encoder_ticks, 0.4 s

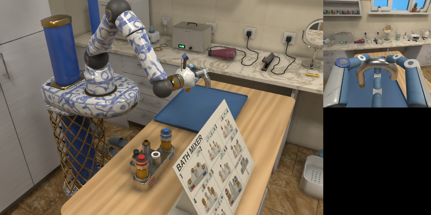R joints 22 37 6 107 76 88 -24, 522 117 287, 12 99 -11, 85 -16 -50, 36, tips 0 -28 146, 24 20 146, -16 10 150. Torso joints 589. Base. Camera 978 -959 810, -44 74 -52, 86 50 -2
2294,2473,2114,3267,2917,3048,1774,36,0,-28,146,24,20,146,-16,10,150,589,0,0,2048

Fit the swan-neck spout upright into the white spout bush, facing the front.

2294,2473,2114,3267,2917,3049,1775,21,0,-22,145,16,19,144,1,0,141,589,1,-91,2046
